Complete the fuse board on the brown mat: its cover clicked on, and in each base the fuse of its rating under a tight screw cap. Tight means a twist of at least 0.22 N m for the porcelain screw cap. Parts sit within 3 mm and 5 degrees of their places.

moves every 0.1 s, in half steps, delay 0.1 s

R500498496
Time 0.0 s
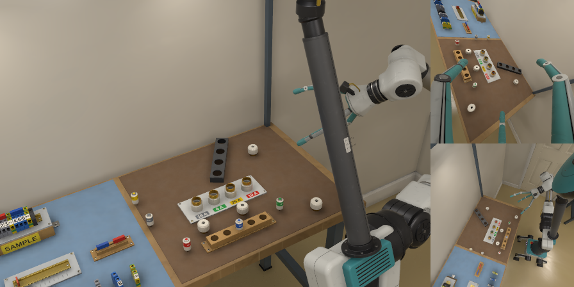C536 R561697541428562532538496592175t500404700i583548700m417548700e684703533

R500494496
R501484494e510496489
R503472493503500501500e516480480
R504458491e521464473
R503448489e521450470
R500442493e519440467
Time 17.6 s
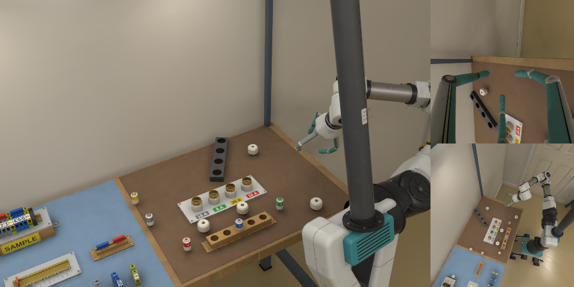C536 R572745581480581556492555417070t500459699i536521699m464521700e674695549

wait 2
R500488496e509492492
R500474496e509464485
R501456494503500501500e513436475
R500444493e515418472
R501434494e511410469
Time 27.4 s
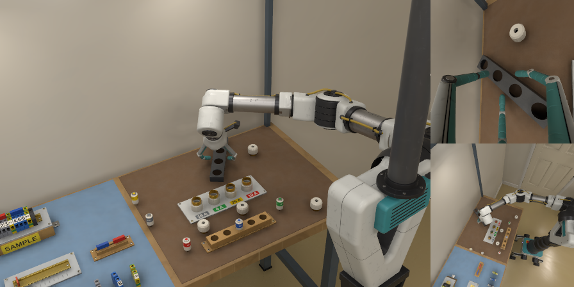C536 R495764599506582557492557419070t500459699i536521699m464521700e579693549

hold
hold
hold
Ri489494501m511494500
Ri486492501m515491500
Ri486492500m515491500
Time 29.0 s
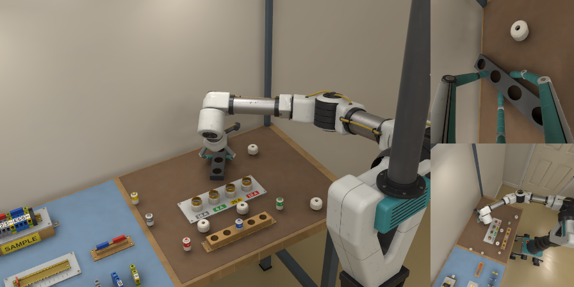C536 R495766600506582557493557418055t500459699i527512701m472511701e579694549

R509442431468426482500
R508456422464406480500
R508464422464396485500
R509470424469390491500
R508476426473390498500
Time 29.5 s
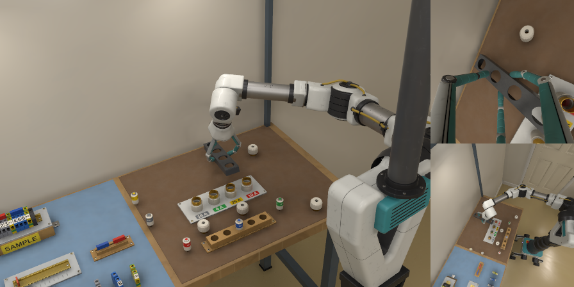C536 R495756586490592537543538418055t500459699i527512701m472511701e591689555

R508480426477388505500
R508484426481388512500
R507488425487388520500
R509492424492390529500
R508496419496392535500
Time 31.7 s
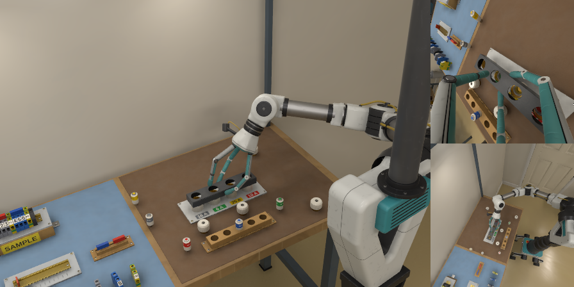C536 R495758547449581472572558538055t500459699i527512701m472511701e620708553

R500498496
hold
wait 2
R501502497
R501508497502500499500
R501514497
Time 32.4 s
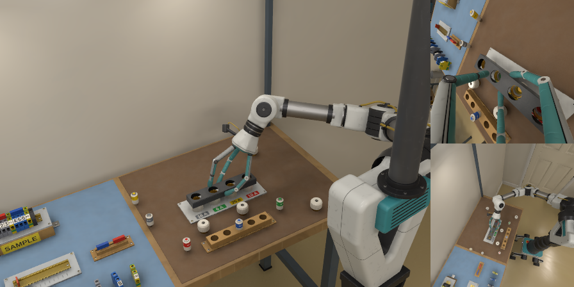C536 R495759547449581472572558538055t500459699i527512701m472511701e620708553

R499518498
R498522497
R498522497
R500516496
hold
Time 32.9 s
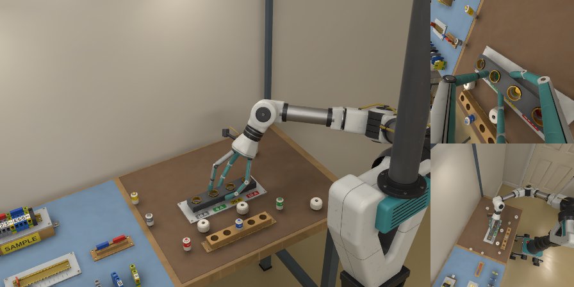C536 R495764547450582472573557538055t500459699i527512701m472511701e619710553

hold
R501500497
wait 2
Ri492499499m508499499
Ri500501500m500501500
Rt500499500i501501500m499501500
R502498499502500499500m499501500
R515490505509500487500t500501500i500501500
R529482512515500474500t500502500
R538478519519500467500t500503500
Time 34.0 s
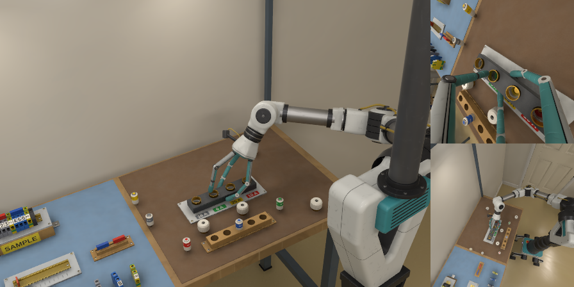C536 R496764547451583473573556539058t500458699i529512701m470512702e619709553

R539482521520500464500t500504500
R530498514515500474500t500504500i499501500
R516512507t500504500
R506524501
R502524499
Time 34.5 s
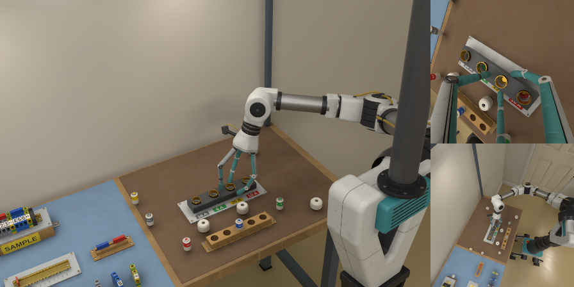C536 R504764552469594483583535544054t500464699i529512701m470512702e615701556

R499524498
R501526497
R500526496m501501500
R498524497
R498522497t500502501
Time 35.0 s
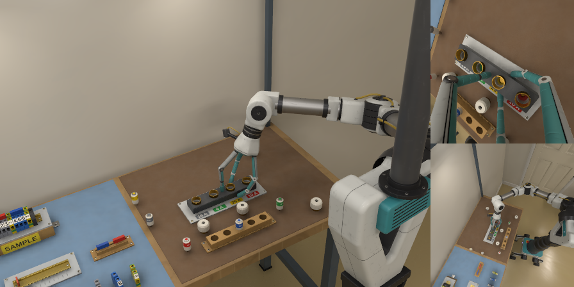C536 R504766552467593483582537544054t500464699i529513701m470512702e616702555

hold
Rt500503502
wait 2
Rt500503501
Ri500499500m501500499
hold
R500520496t500505501i494500498m507501498
R500514496m506502498
R500506496
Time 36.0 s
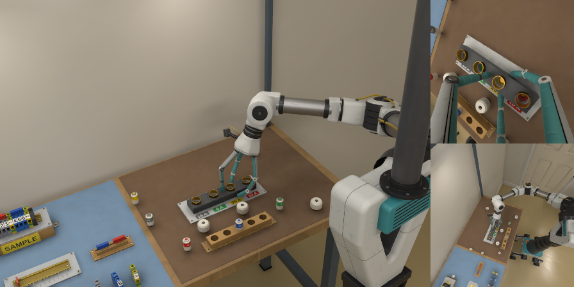C536 R504766552466592482582538544053t500465699i528512701m471513701e616703555

R500498496t500505500i496501499m504501499
R501494497t500505500m503501499
R501494497t500506500
Ri497500499m502500499
R501494497t500506500m502500500
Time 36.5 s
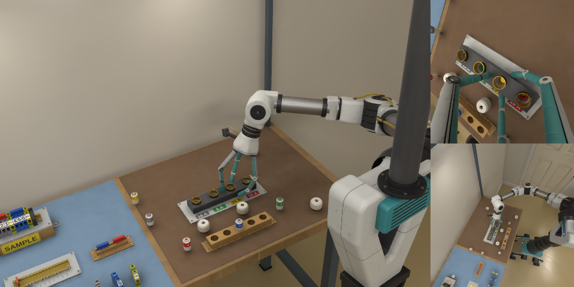C536 R504765552468593483582536544053t500467700i528514701m471515700e615702556

R501494497t500503499i494498498m504499499
R501494497t500507498i489495497m510496498
Rt500510497i483492495m515493496
Rt500510497i482492495m516492495
Rt500507498m516493496
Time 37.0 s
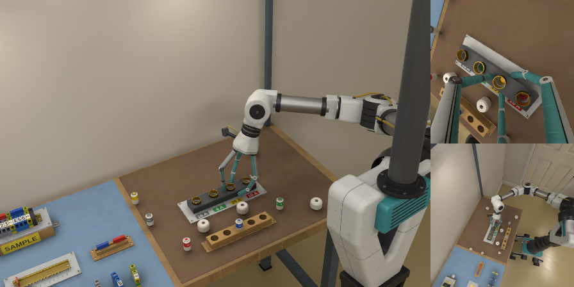C536 R504765552469594483583535544047t500473699i527513700m472515700e615701556

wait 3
Rt500504499i489496497m510496498
Rt500501500i498499500m502499500
Rt500499500i501500500m499500500
R501490497t500498500i501501500m499501500
R500462493500504500500t500498500i501501500m499501500
R497430488501510502500t500497500i502501500m498502500
R490400469503520505500t500494500i504503499m497503499
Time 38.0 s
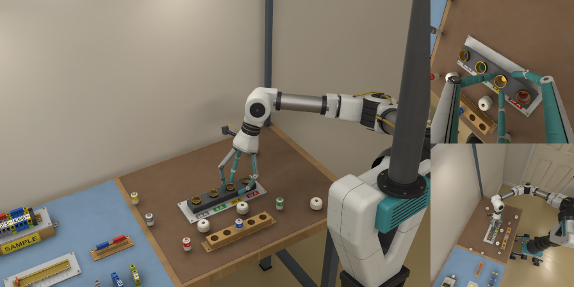C536 R504762552469594484583535543051t500472698i530514700m470515700e615701556

R481388448503526508500t500493501i503503500m498502500
R470398422502532511500i501503500m500501500
R460416402500534512500
R451444384499536513500
R447468375500538514500t500499500m500501500
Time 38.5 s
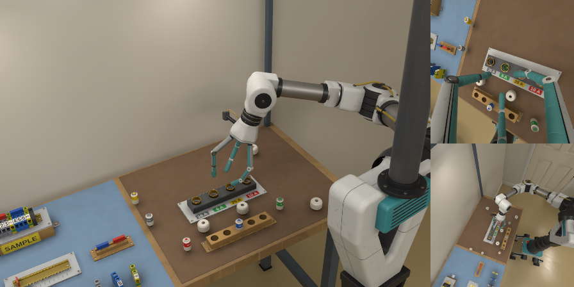C536 R498741539460591493588540526060t500465699i532518700m468518700e614693558

R446490369498538515500
R444506370496538517500
R444520370496536517500
R445532374495534518500
R445544379495532518500
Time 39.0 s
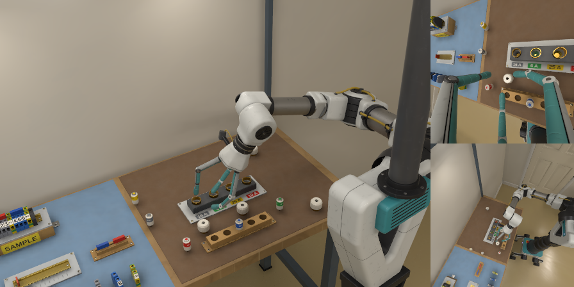C536 R486741513450586504586550501061t500464699i532518700m468518700e598695555

R446554387496528517500
R453558409497522514500
R462554436498514508500
R478536464
R490518485499502503500
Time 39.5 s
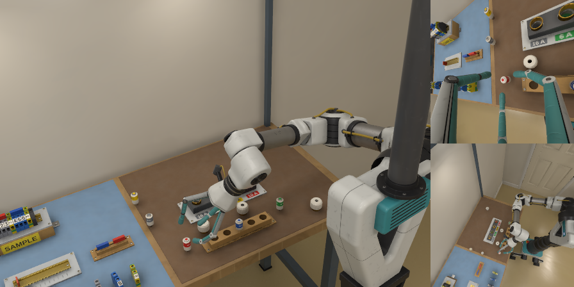C536 R475752494443581511580558485061t500464699i532518700m468518700e582706546

hold
hold
hold
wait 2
R489514497t500505500i495497499m504497500
R478528499
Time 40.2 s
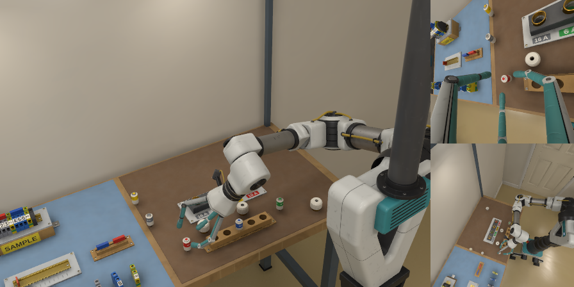C536 R474753493442581511579559485061t500464699i532518700m468518700e581708544

R471540499i495498500m505497500
R472538501t500505500i496498500m505498500
R481526500t500501500i498499500m503499499
Rt500506499i492496498m508495498
Rt500501500i499499500m501499500
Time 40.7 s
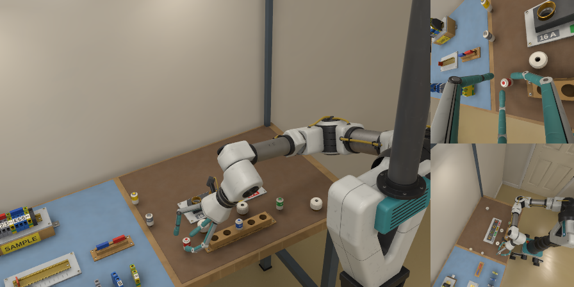C536 R469760493442581511579559485046t500471699i525515699m475515699e579711542

Rt500506499i494496499m506496499
Rt500499501i502501501m498502501
hold
Ri497498501m503498501
Ri497498501m503498501
Ri497498501m503498501
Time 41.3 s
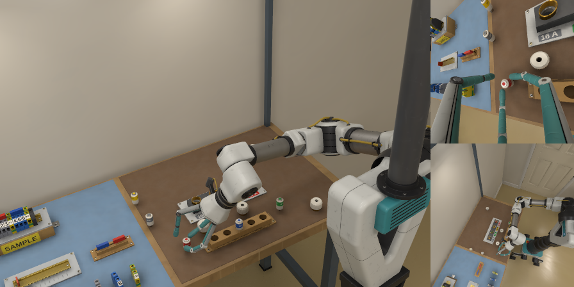C536 R469760493442581511579559485039t500473700i522513699m478513699e579711542

Ri496498501m504498501
Ri496498501
Ri495497500m505497500
Ri494497500m506497500
Ri493497499m506497499
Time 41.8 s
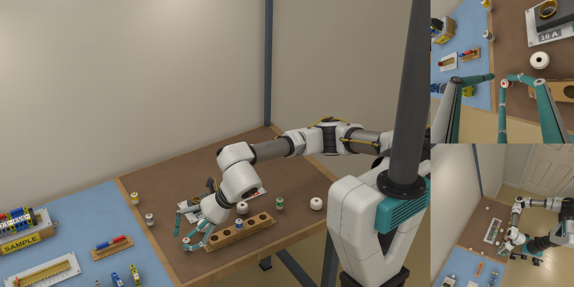C536 R469760493442581511579559485030t500473700i516509701m484509701e579711542

Rm506497499
Rm506498499
hold
Rm506500499
hold
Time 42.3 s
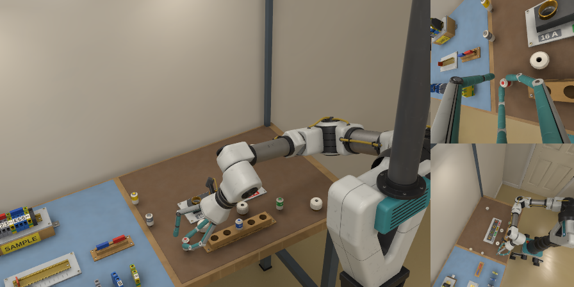C536 R469760493442581511579559485028t500473700i515507701m484507702e579711542

hold
R510474512
R524450530
R544432560
R561434582
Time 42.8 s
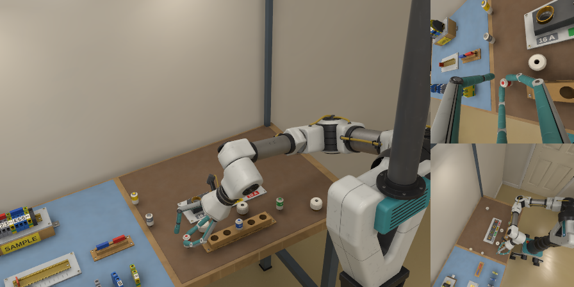C536 R471756497442581511579559484028t500473700i515507701m485508702e583708546

R572444599
R579452607500502500500m506499499
R580462608
R581468610503502501500
R582474612
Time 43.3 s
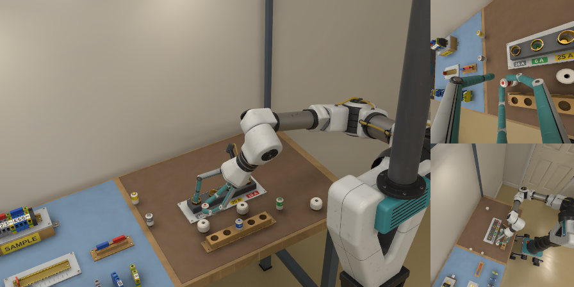C536 R486746516442580511579559484028t500473700i515507701m484508702e602702554

R582478612
R582486612e632472507
R582492612e629474499
R582504612e624480491
R579514607501502502500e614488483
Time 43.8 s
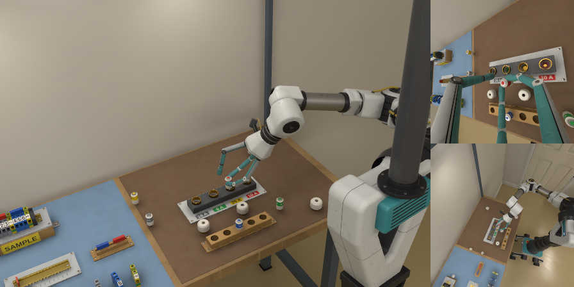C536 R503742540442580512579560484028t500473700i515507701m484508702e630696557

R564530587
R545540561
R525532532
hold
R501502502
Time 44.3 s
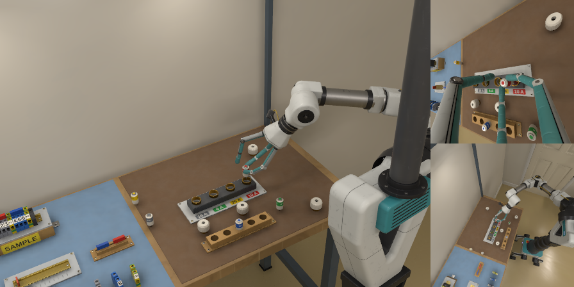C536 R516748558441580513578560484028t500473700i515507701m485508702e647696554

hold
hold
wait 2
R501512497497500502500
R500526500492500503500
R500534500
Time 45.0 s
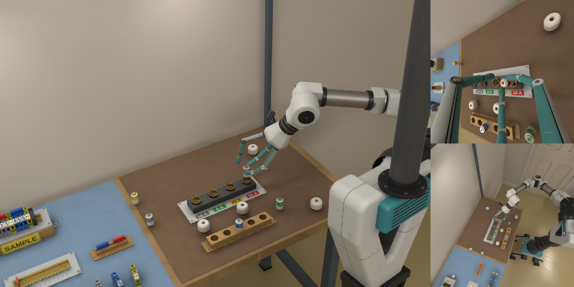C536 R516749559441580513578561484028t500473700i515507701m484508702e648696553

R500534500
R501530497
R501530497
R501518497
hold
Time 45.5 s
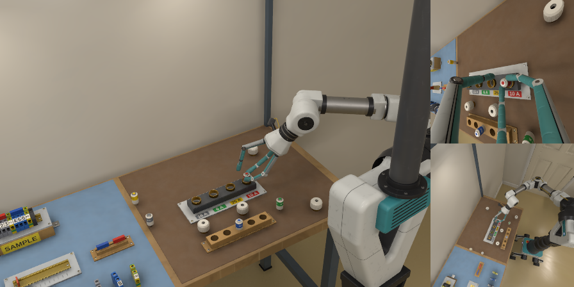C536 R517756559440579510577561482028t500473700i515507701m484508702e649699552

hold
hold
hold
R498498497i497499499m503500499
Ri500500501m500500501
R498498497500498500500t500499500i501501500m499501500
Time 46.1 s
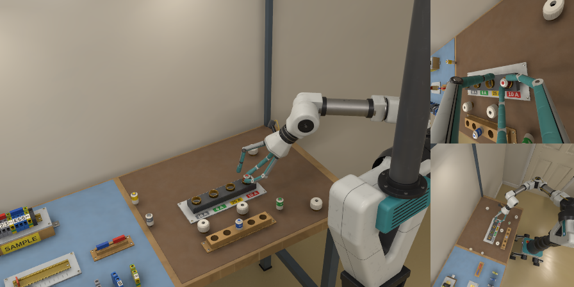C536 R517758559440579510577561482029t500473700i515507701m484508702e649700552

R498492497t500498500i501501500m499501500
R489466490500500500500t500497500i502501499m498501499
R474436481t500496500i502502500m497501500
R442420463501504502500t500494500i508505499m493504499
R414422445502504499500t500497500i508505499m492505498e405484526
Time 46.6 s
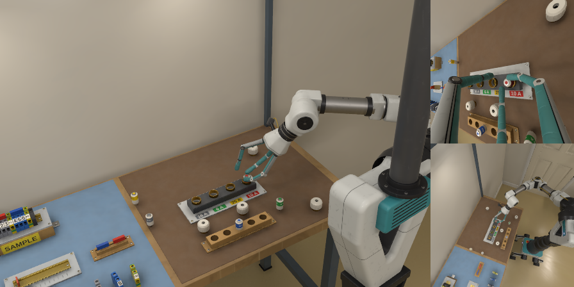C536 R515754558440579510577561482035t500469700i518509701m482509702e647699553

R391442431502504499500t500501500i505504499m495504498e377490525
R377460424502504499500t500503500i501502499m499502499e360496517
R373478421502506499500t500504500m501500499e355504506
R372488420503506501500t500504500i499500499e353506495
R372500420503506501500t500504500
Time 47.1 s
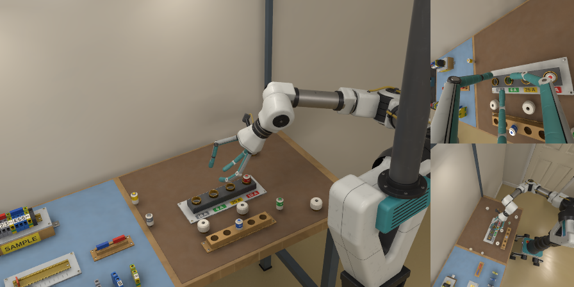C536 R493742545441580512577561480045t500469700i524514700m476514700e621697557

R372508420503506501500
R371514423
R374520423503504501500
R375528425503504501500
R381536431503504501500
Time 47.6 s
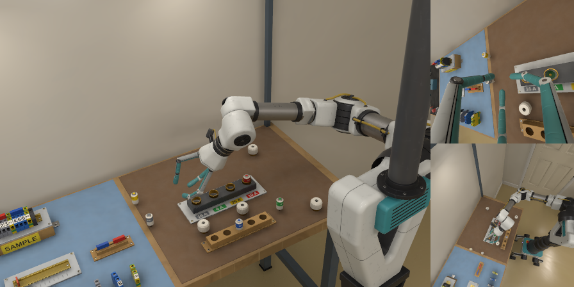C536 R465744529441580515576561478042t500473700i523514699m476513699e589699551

R398544443
R421544460501502502500
R453530478501502502500
R478514488
hold
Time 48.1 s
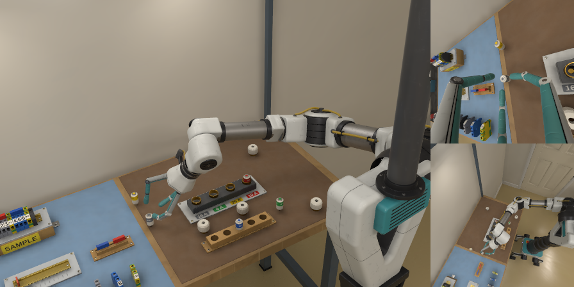C536 R445753519442580517576561477042t500473700i523514699m476513699e569702540

hold
hold
hold
hold
R491514501
R480528503
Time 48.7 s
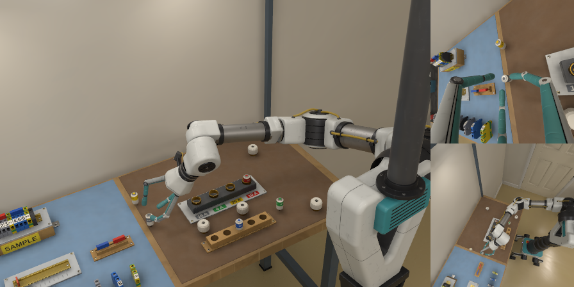C536 R444753518441579518576561477042t500473700i523514699m476513699e569703540

R473538505
R473536505
R482524502
hold
hold
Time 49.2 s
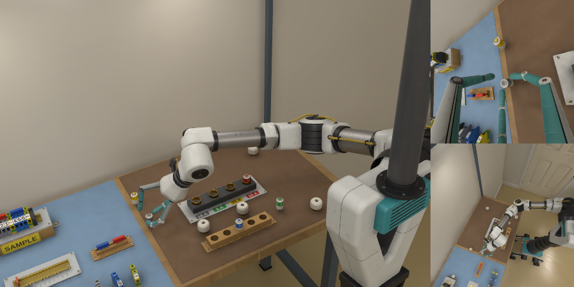C536 R439760520442579518576561476042t500473700i523514699m476513699e566705537

R499498498
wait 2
Ri497498501m503498501
hold
Ri497498501m504498501
Ri496497501m505498501
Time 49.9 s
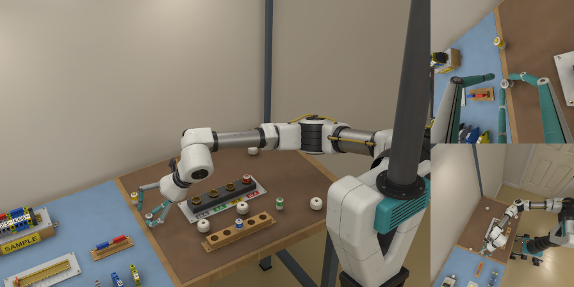C536 R439760520442579518576561476038t500473700i521512700m479512700e566705537

Ri495497500m505498500
Ri495497500m506497500
Ri494497499m506496499
Ri494497499m506496499
Ri493497499m507496499
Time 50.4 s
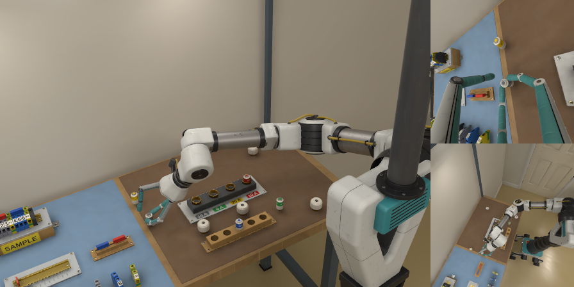C536 R439760520442579518576561476029t500473700i516508701m485508701e566705537

Ri494498499m506498499
Ri494499499m506500499
hold
hold
R515480505
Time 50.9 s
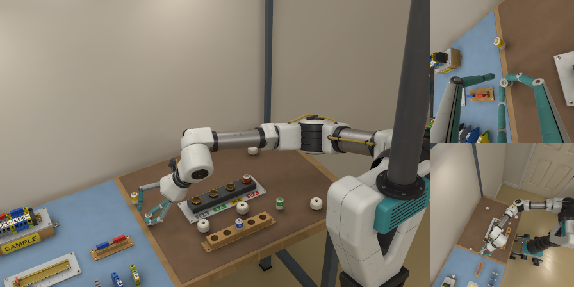C536 R439760520442579518576561476028t500473700i516508701m485507701e566705537

R534460512
R562446527502502499500
R584446537502504499500
R601452545503504498500
R608458548503504498500
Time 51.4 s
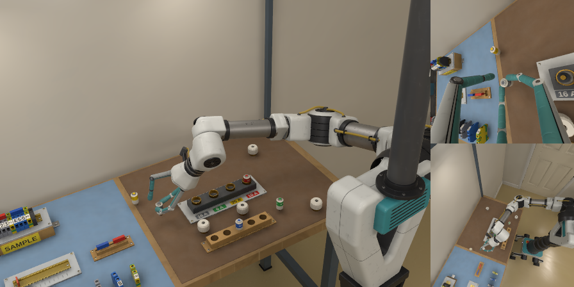C536 R450752525442579519575561476028t500473700i516508701m485507701e573703543

R610468547503504498500
R606478545503502498500
R587496537503502498500e586492531
R565510528
R537514514
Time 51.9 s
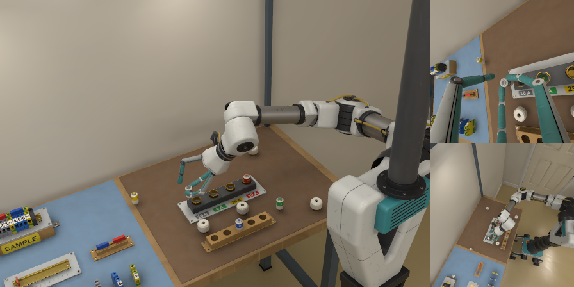C536 R472748535443579522575561476028t500473700i516508701m485507701e594700553

hold
hold
hold
hold
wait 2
R500510496499500503500
